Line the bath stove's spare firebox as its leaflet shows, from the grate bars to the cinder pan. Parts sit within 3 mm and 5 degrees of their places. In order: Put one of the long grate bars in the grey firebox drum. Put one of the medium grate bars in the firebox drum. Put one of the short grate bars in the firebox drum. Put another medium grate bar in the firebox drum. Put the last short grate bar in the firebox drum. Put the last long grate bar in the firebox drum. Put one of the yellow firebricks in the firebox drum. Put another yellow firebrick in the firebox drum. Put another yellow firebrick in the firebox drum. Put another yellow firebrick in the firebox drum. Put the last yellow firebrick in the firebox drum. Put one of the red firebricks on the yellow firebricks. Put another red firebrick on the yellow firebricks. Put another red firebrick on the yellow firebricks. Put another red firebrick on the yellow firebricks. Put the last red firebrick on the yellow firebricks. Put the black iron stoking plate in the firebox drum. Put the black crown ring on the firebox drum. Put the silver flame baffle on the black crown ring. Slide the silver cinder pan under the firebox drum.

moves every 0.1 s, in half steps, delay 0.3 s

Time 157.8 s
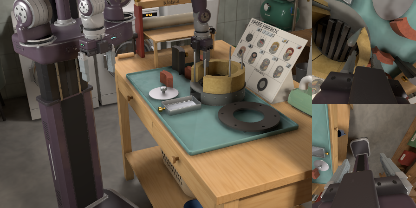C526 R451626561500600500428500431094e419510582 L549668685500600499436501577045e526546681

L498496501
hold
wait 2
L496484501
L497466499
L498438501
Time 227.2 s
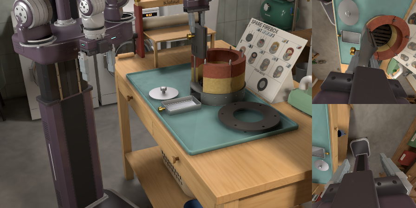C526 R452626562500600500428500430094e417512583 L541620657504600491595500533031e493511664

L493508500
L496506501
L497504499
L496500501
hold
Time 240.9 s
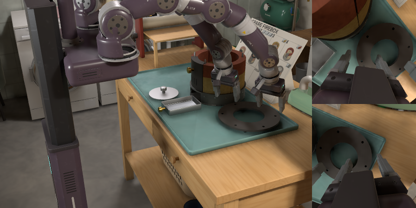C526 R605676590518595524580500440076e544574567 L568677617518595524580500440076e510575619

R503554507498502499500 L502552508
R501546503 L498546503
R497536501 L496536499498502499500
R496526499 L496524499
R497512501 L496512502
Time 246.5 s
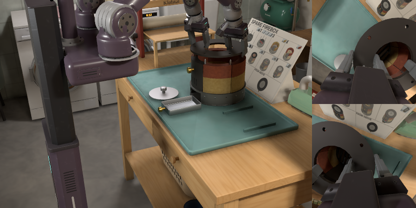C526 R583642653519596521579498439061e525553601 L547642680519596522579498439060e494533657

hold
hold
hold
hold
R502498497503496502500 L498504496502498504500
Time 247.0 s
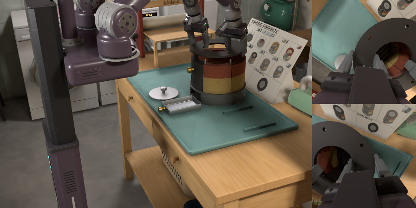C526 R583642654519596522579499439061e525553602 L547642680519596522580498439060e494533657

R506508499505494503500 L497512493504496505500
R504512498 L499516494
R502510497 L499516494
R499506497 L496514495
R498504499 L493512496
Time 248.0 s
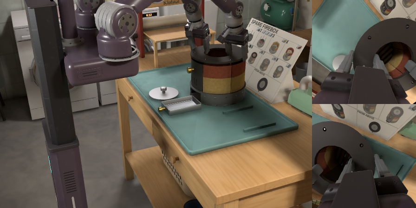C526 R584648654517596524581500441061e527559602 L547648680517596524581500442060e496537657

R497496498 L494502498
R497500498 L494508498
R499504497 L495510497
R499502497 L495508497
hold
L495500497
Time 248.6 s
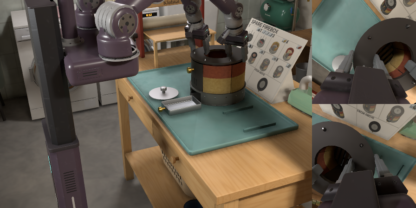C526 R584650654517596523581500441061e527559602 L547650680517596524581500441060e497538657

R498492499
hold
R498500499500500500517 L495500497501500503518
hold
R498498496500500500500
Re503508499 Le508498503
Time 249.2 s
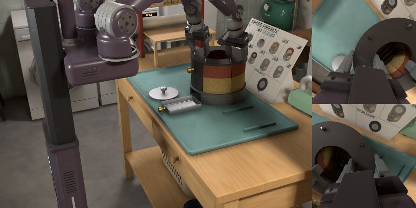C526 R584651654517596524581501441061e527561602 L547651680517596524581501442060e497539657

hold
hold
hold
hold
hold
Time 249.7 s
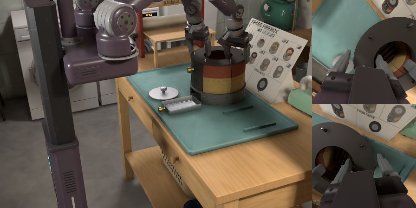C526 R584651654516596524581501441078e528561602 L547651680516596524581502442078e499539657

hold
R498498496 L498498496
R496498495
R496498495
hold
hold
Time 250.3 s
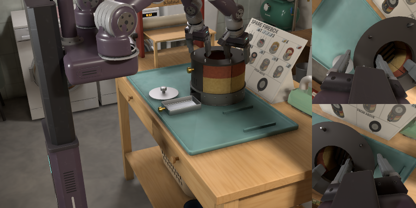C526 R584651654516596524581501441078e528561602 L547651679515596524581502442078e499539657

R498484499 L498484499
R497468498 L495468497
R493448493501496498500 L478454493500504500500
R487432487502492497500 L458450487497508501500
R480426472504488498500 L429466480496514502500
R468432458505484496500 L405488474494522506500
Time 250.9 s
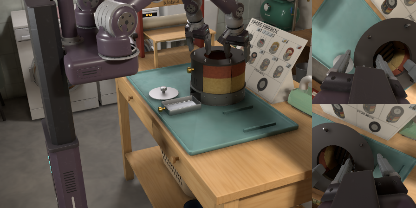C526 R584648654517596524581501441078e527559601 L547648679516596524581502441078e497537656

R458444444507482497500e468434450 L396504473493528507500
R453458433507480497500e465442444 L396516473492530509500
R448474426507478497500e468448446 L403536473491532511500
R448484423507478497500 L414556475491534511500
R446496425506480499500 L429578480492532512500
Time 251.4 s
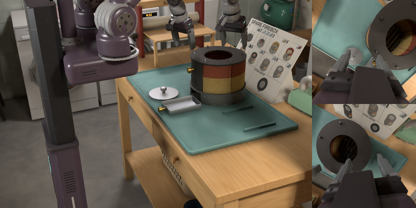C526 R577631645517594531587500451078e521540592 L527641674517597518570501429078e485525656

R446498425506480499500 L446588484493530510500
R449500428506482499500 L464590489495526508500
R453500436504486501500 L477582492496520507500
R464500453502492501500 L486560496498512503500
R476500470500496500500 L496536499501506503500
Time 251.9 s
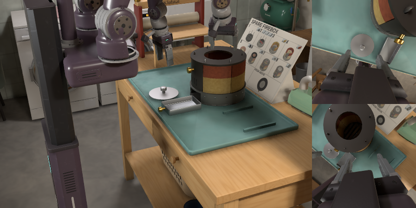C526 R564627625514591540595499469078e511528577 L507659669511599506545501411078e483535659

R487500484 L499516502
hold
L498498499
hold
L498498499
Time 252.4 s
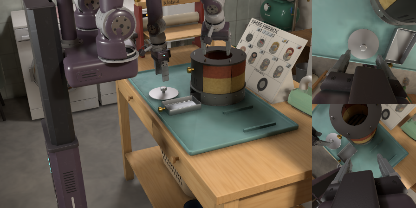C526 R556627614511589543597499476078e505526570 L504674668507600503535501406078e486549661

hold
hold
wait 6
L499510502499500497468
L501522503
L504538505
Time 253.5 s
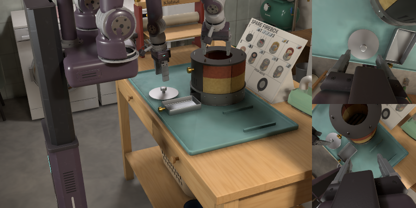C526 R556627614511590543597499476078e505526570 L504674668507600504535501406078e485549661

L504550505499498497500
L502550504
L500544500
R498498499 L498534499
L498524499
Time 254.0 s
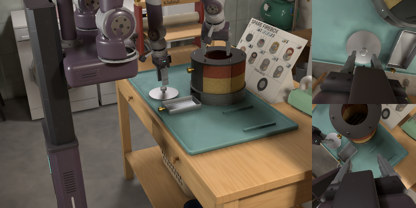C526 R556627614511590543597499476078e505526570 L505682669508600503536500407046e486557662

L498512499
hold
hold
hold
hold
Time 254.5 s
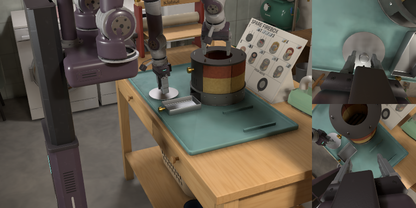C526 R556627614511590543597499476078e506526570 L505691669509600503536500407046e485566662

L500500500
hold
L500498500
hold
hold
hold
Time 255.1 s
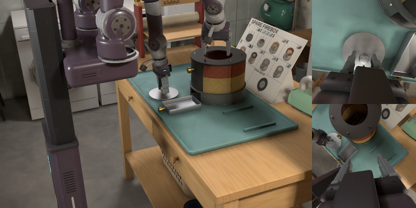C526 R556627614511590543597499476078e506526570 L505691669509600503536500407046e485566662

L498500499500500500460
L498500499500500500460
L498498499500500500468
hold
hold
hold
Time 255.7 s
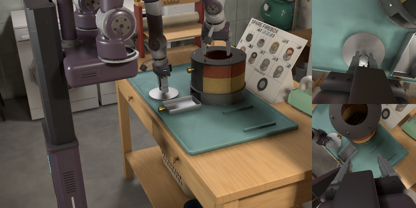C526 R556627614511590543597499476078e506526570 L505691669509600503536500407027e485566663

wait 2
L498490499
L498478499
L500456500
L498438499
L498434499
L498440499
L500454500
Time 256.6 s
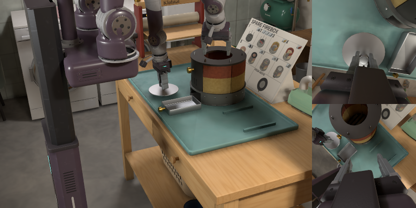C526 R556627614511590543597499476078e506526570 L505685670509600503536500407027e485562662

L500472500
L498486499
hold
hold
hold
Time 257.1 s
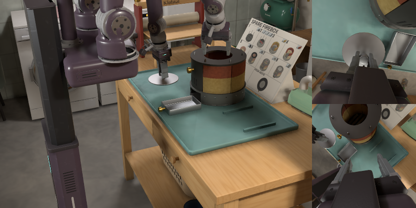C526 R556627614511590543597499476078e506526570 L505673670509600503536500407027e486548663

hold
hold
L500496500
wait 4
L498494499503500499500e504500501
Le512498503
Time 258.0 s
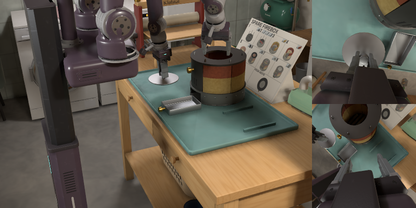C526 R556627614511590543597499476078e506526570 L505673670509600503536500407027e486548663

hold
L497500501
hold
L498494499500500500500
hold
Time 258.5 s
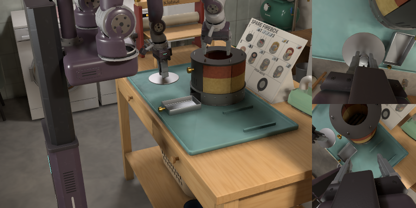C526 R556627614511590543597499476078e506525570 L506673669509600503536500407027e487547663

L498482499
L498466499
L501440498
L504416498
L512398496
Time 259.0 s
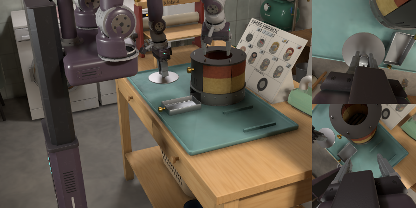C526 R556627614511590543597499476078e506525570 L505671670509600503536500407027e486547663

L521394497
L538400496500502500500
L560412496500504500500
L584440495500506500500
L601470494500506500500
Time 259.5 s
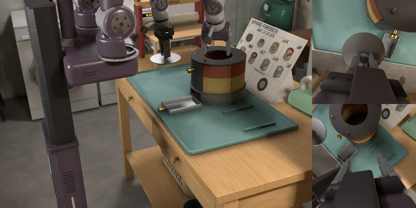C526 R556627614511590543597499476078e506525570 L509646669509600503536500407027e479527659

L609488494501504498500
L609494494499504497500
L607498493
L607498493
L603500496501498496500
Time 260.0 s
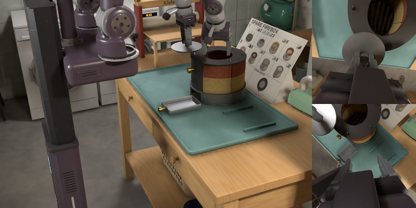C526 R556627614511590543597499476078e506525570 L534636668508600503531500405027e484526655

L594502495
L570504495502494497500
L544506498502492497500
R496498499 L520502499
hold
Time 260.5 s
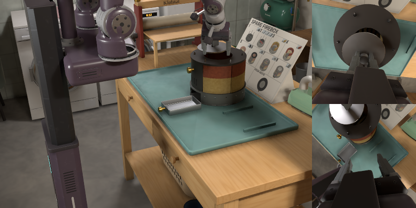C526 R556627614511590543597499476078e506525570 L562637666508600502532500405027e499540655

hold
hold
hold
hold
hold
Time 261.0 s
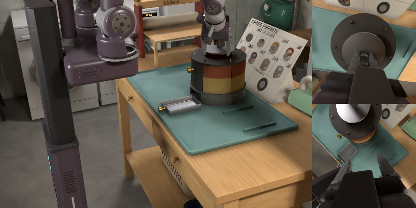C526 R556627614511590543597499476078e506525570 L566638666509600503535500406027e503544654

hold
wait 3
L496494499
hold
hold
hold
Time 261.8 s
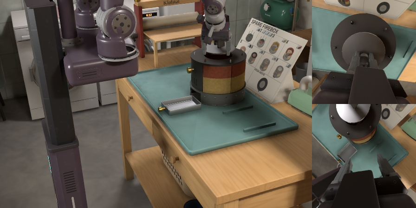C526 R556627614511590543597499476078e506525570 L566638666509600503535500406027e503544655

L494508498498500503500
L492518497497500505500
L494522498498500503500
L496518499
L496514499
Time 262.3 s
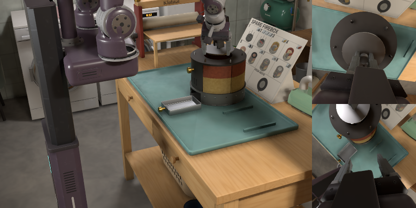C526 R556627614511590543597499476078e506525570 L565640666507600502535499406027e503545655

L496510499
hold
hold
L497496498
hold
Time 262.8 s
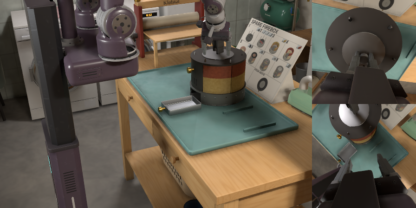C526 R556627614511590543597499476078e506525570 L565645666507600502535499406027e505549655

L496498499500498500519
hold
hold
L498500499
hold
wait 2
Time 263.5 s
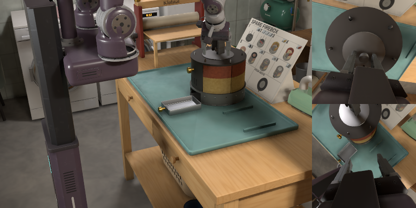C526 R556627614511590543597499476078e506525570 L565645666507600502535499407046e505549655

hold
L497486501
L497472501
L500456500
L500446500
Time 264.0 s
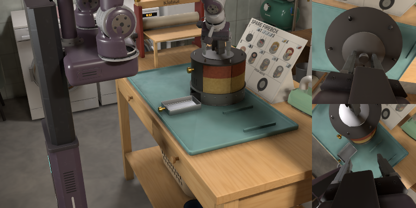C526 R556627614511590543597499476078e506525570 L565645666506600502535499407046e505549655

L497452501
L496468499
L498484499
L498494499
hold
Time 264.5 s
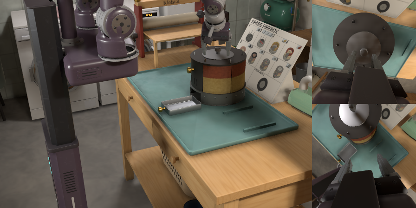C526 R556627614511590543597499476078e506525570 L565634666507600502535499406046e502543655

hold
hold
B493497500
B482491500
B470484499
B460479498
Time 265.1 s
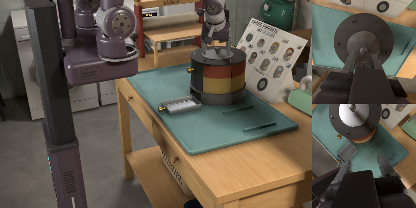C526 R556627614511590543597499476078e506525570 L565633666506600502535499406046e502542655

B452475498
B448473499
B447473499
B449474498
B455477498
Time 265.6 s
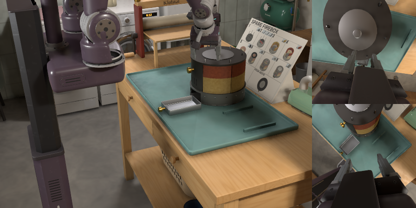C526 R543627599511590543597499476078e492525555 L552632650507600501535499406046e488541639

B464481499
B474487499
B486493500
hold
hold
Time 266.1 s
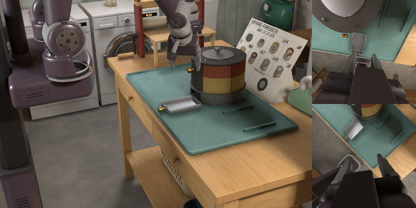C526 R523627576512589543597499475078e474526534 L533632628507600502535499406046e470542618

hold
L498498499
hold
hold
hold
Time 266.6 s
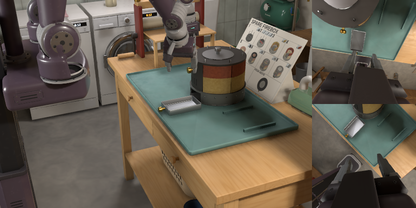C526 R522628575511590543597500475078e471526531 L531633626506600501535499406046e467542615

hold
hold
L499502502
L497510501500500496500
L498528506501500491500
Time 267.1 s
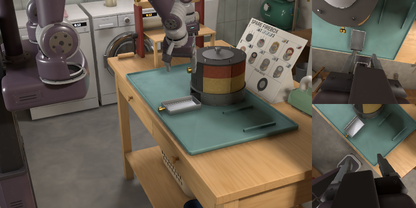C526 R521627574512590543597499475078e471525531 L530633626507600502535499406046e467542615

L500550512501500487500
L499568516503500481500
L494580520506500475500
L485586524508500472500
L475588524508500469500
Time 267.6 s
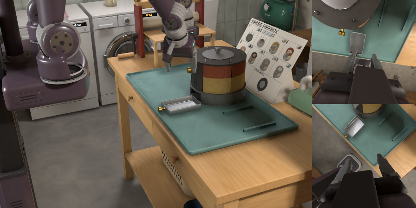C526 R521627574512590543597499475078e470525531 L531639627512599502534498406046e468544616

L464584522509500468500
L453576522512498467500
L442564520513498468500
L434550517515498469500
L432536514514498471500
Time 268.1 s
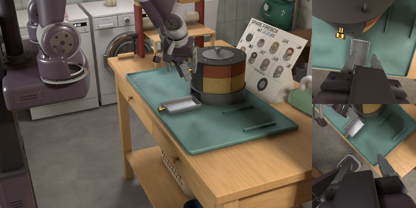C526 R521627574511590543597499475078e471525531 L527663633537593508534495406046e467553620

Re502498501 L434522510513498475500e460540503
L437514505513498480500
L448506503511500483500
L464500501508500488500
L478500500504498493500
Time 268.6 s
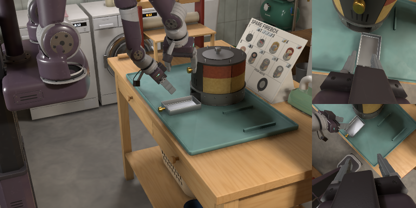C526 R521627574511590543597499475078e471525531 L511676638559578520534498406046e461564622

hold
hold
L498498499
hold
L500500500500500500488
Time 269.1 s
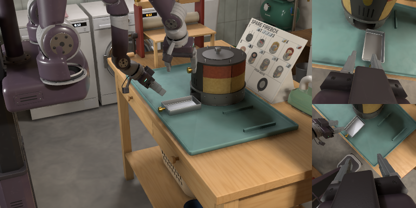C526 R521627574511590543597499475078e471525531 L503677638566571524535500406046e457568622

L507508504
L516518508
L522532510501498498500
L526540512
L521538508
L513532506
